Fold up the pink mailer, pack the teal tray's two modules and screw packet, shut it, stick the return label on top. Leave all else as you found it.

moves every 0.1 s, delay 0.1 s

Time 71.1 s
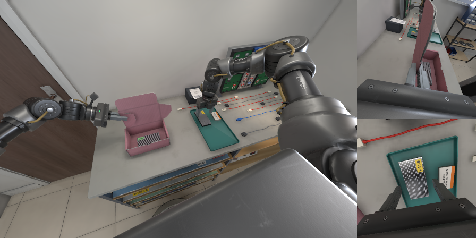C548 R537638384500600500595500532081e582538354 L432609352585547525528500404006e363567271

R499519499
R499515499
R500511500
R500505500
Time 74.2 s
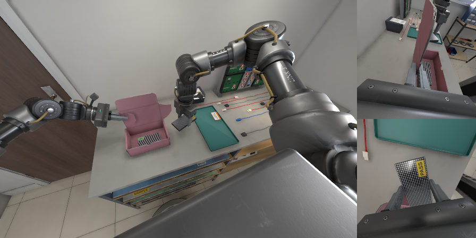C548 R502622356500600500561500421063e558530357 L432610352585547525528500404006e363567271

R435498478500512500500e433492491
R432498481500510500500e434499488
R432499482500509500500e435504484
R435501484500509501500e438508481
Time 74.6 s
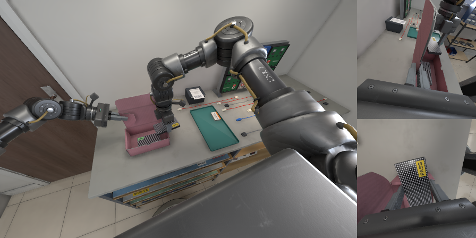C548 R477622347500600500544500410063e533528354 L432610352585547525528500404006e363567271

R449512487500508501500e450515483
R464524491500506501500
R482537496
R494543500
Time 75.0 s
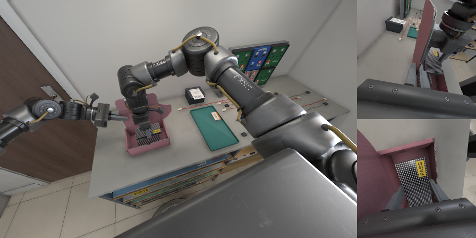C548 R456626341500600499533499406063e512533347 L432610352585547525528500404006e364567271

R501538501
R502527500
R501515500
R500509500501500500513
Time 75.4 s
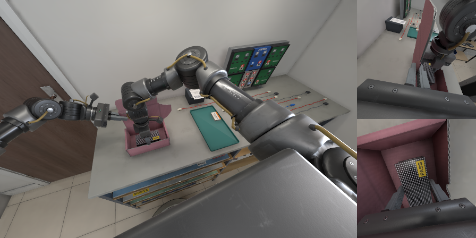C548 R454641341500600499533500405063e509544346 L432610352585547524528500404006e363567271

hold
hold
hold
hold
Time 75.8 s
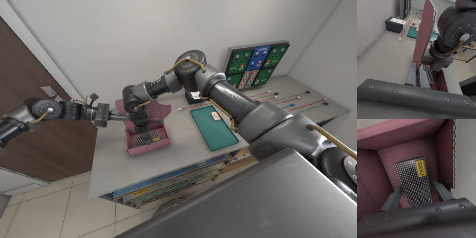C548 R454643341500600500533500405076e508546346 L432610352585547524528500404006e363567271

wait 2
R500474500e501479499
R503449500
R515442504
R532456507
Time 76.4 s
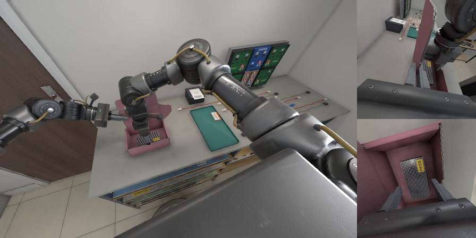C548 R455631341500600500533501406076e510539346 L432610352585547524528500404006e363567271

R549476512499501500500
R560491515e557489518
R566500517499501499500e561494516
R566501517500501499500e561496512
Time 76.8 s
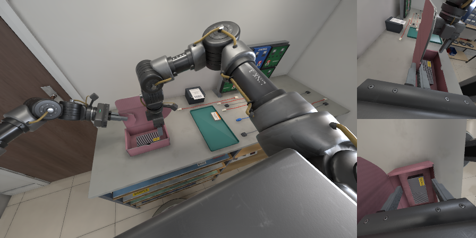C548 R475622346499600500532500405076e528530352 L432610352585547524528500404006e363568271

R564502518e561498508
R564503520500501500514
R563505524500502500500
R561506527
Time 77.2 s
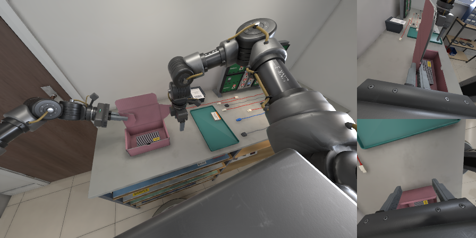C548 R501623354499600500530500405086e553529356 L432610352585547524528500404006e363567271

R559508531500502499500
R558509533500503499500e549505492
R557509533e545505490
R557509534500502500500e541506489
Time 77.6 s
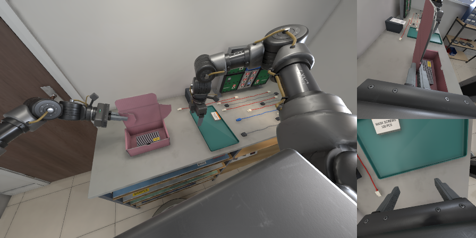C548 R524626367500600500527500404090e576531355 L432610352585547524528500404006e363568271

R556509533500502500500e536509489
R557509534500503500500e531507489
R556509532
R552508530501502500500
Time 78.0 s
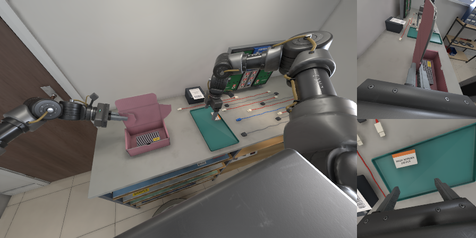C548 R547630380500600499524499403090e591534350 L432610352585547524528500404006e363567271

R534506520
R515503509
hold
hold
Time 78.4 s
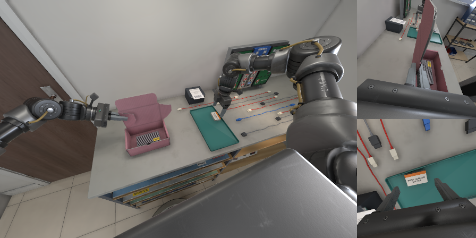C548 R559632387499600500523500403090e597536348 L432610352585547524528500404006e363567271

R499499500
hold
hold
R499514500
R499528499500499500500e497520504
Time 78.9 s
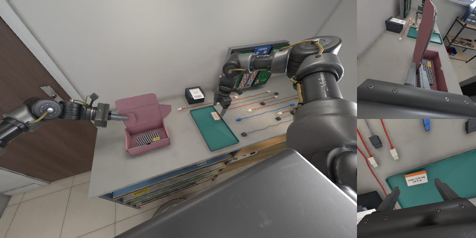C548 R559632388500600500523500403090e597536348 L432610352585547525528500404006e363567271

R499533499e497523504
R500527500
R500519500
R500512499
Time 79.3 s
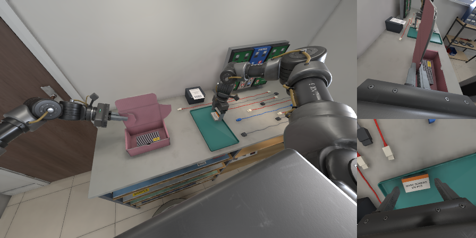C548 R558643387500600500524500403090e596544349 L432610352585547524528500404006e363567271

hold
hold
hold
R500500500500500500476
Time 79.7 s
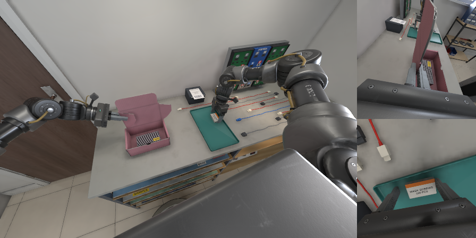C548 R558646387500600500524500403090e596546349 L432610352585547524528500404006e363567271

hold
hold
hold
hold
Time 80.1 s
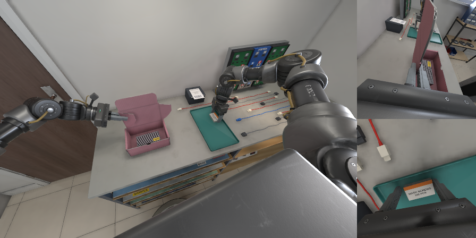C548 R558646387500600500524500403074e596546349 L432610352585547524528500404006e363567271

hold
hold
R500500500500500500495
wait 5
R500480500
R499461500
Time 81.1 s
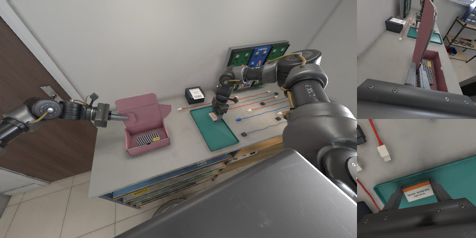C548 R558646387500600500524500403070e596546349 L432610352585547524528500404006e363567271

R494450497
R488454492
R473466484500499499500
R459480476500498499500e483485506
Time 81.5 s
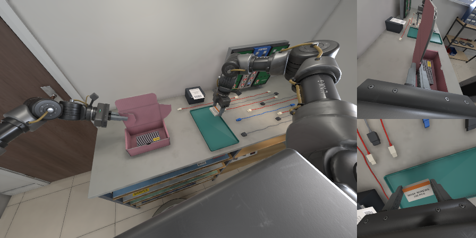C548 R556630386499600500524500403070e598538348 L432610352585547525528500404006e363567271

R449490470e474489510
R445494468499498500500e469493512
R443496467499497501500e464496513
R443497467e459497513
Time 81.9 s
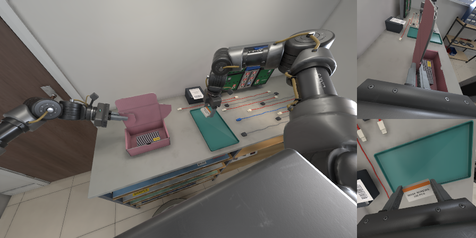C548 R538624375501600501526500403070e589533351 L432610352585547524528500404006e363567271

R444497467500498500500e456496512
R443497467500498500500e448488509
R443497469499497500500e445486506
R442497471e442489503
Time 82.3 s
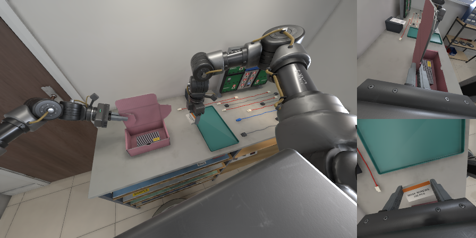C548 R515623362500600501529500404070e570531355 L432610352585547524528500404006e363568271

R440497474500498501500
R440498478
R439499481
R438500483
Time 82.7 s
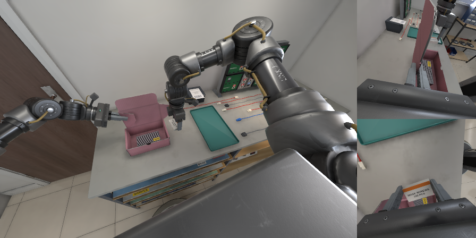C548 R491622351500600500532500405070e547528356 L432610352585547525528500404006e363567271

R437499484500499500500
R438500484e440502482
R445506486e447505481
R455515488e456512483
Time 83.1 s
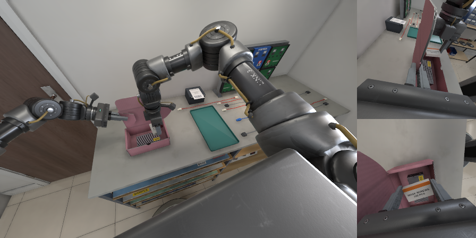C548 R466622344501600500533500406070e522529351 L432610352585547524528500404006e363567271

R474528493e473522491
R490537498e487528498
R500535501e495526501
R502526501e498517501
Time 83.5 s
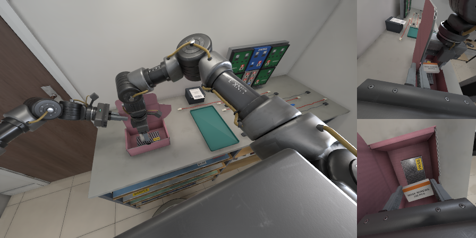C548 R454632341501600500533500406070e510537346 L432610352585547525528500404006e364567271

R501516500
R500509499500500500512
R500503500
hold
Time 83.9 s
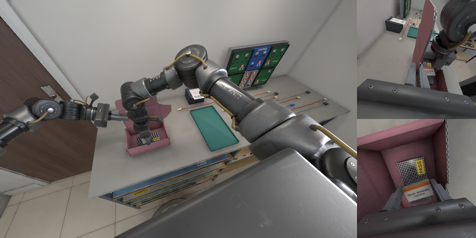C548 R454640341500600500533500406074e508542346 L432610352585547524528500404006e363567271

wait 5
R501500500
hold
hold
hold
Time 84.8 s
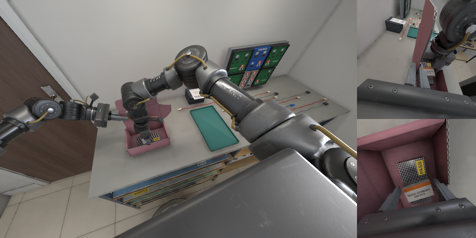C548 R454640341500600500533500406082e509543346 L432610352585547525528500404006e363567271

R501473500
R505448501500500501500
R522446505499500504500
R544465510497500507500e562475521
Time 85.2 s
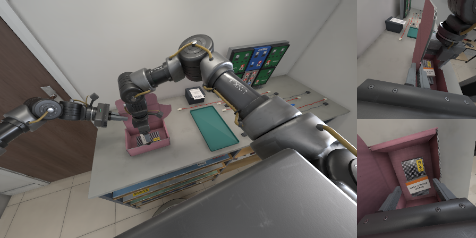C548 R456627342499600500533501406082e511536347 L432610352585547524528500404006e364567271

R559481515496500509500
R566490518496500510500
R566494517496500510500
R563494517496500510460
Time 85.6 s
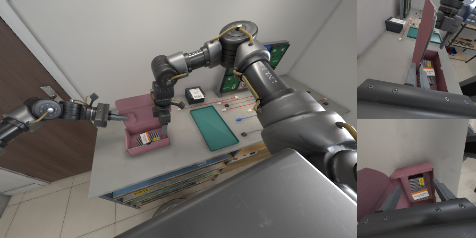C548 R479620347487599496533500406082e540530355 L432610352585547524528500404006e363567271

R551493526496500510460
R536493538495500511460e562506493
R513493549495500511460
R493493554496500510460
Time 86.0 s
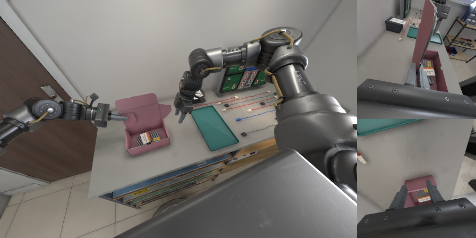C548 R497617360472595490533499406043e572533356 L432610352585547525528500404006e363568271

R479493549497500509460
R472494536498500508500
R472496506499500505500
R474497478499500503500
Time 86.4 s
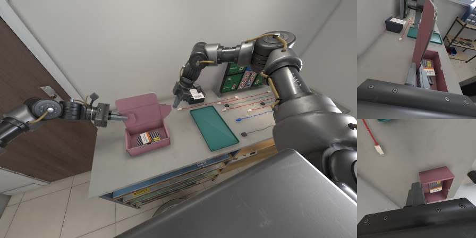C548 R489614377461591485533499406000e571535356 L432610352585547524528500404006e363567271

R479496461e497498500
R482494458500500501500
R475490458500500504500
R476492463499500504500 L504501500502500501500
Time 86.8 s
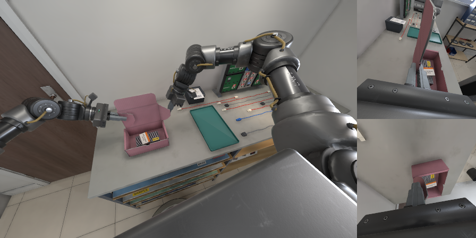C548 R481612363459590485533500406000e568535357 L432610352585547524527500404006e363567271

R486496471 L504502495509499503500
R498501478499500502500 L505503489516499506500
R504505482 L506504484520499507500e482508472
R505506484 L506505484521500507500e484509471
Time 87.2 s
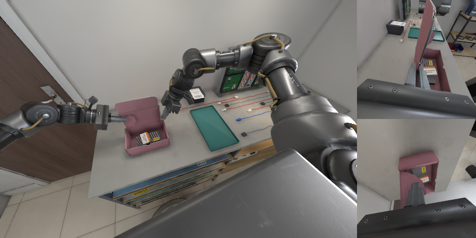C548 R477612352456588484533500406000e568536357 L433610349582547531527515405006e360569267

R505508485 L506507485521500508500
R505509486 L505508486521500508500
R505511486 L505510487521500508500
R504512487 L505511487521501508500
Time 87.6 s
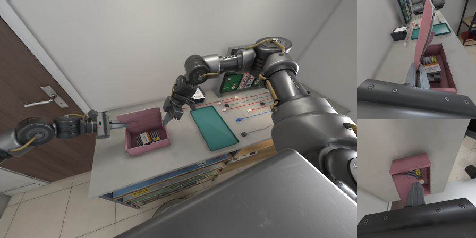C548 R479615346455588484533500406000e570539357 L435612343577544546525546414006e355573256

R504513488 L504513488520501507500
R504510490 L504513489519501507500
R508485500500500498500 L503511492514500505500
R510458507499499495500e502464495 L502508496508500504500
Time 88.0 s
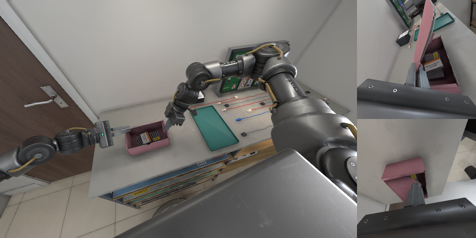C548 R481619342456588484533500406000e571542357 L437616339574537557519570431006e353580247

R497445498498499490500e480450496 L501506497505500503500
R479451482497499486500e451450496 L501506498504500502500
R457471473497499486500e429465497 L500506498504500502500
R443489473498500490500e421481494 L500506498504500502500
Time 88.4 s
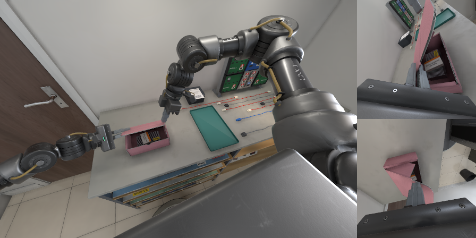C548 R477600339468593482534493406000e563526356 L437617338572534560517576437006e352583244

R437501473499500492500 L500506498504500502500
R438506474500500494500 L500506498503500502500
R446513471502499497500
R458522470506500500500 L499504499500500501500
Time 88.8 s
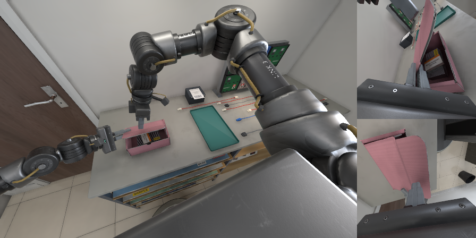C548 R453600328479596480533488406000e532521352 L438618337572532562515580442006e353584243

R479529471511500503500e465509489
R495532475516500506500
R501532488517500507500
R499531501515500506500
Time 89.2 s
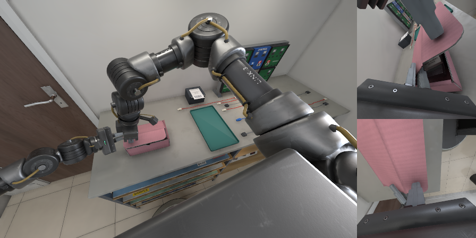C548 R445611317474597497533506406000e516524347 L438620336572533561512580442007e353584242

R497527514514500505500
R496523521513500504500 L501498503500499498500
R497518522511500503500 L502499501502499498500
R499513519509500502500 L502500499503500499500
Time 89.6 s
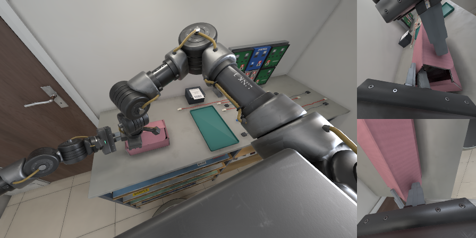C548 R444620322468593516532526409000e510529345 L437620337571533562513581443006e353585242

R501513511 L502503497507500501500
R504514502502500501500 L503507495510501503500
R504513496 L502510494513501504500
R504509494 L502510494512501504500
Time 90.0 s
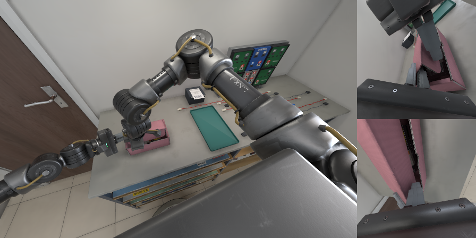C548 R444625324466592521532532411000e509533345 L438621336569527566510588453006e354588240

R503505495 L501508495508501503500
hold
L501504498
hold
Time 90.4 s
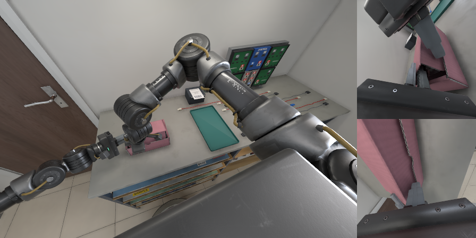C548 R445627322466592520532532411000e508535345 L438622335569522569508592462006e355591237

hold
R506477502e507476499
R511458504499500500500
R512460517494501498500
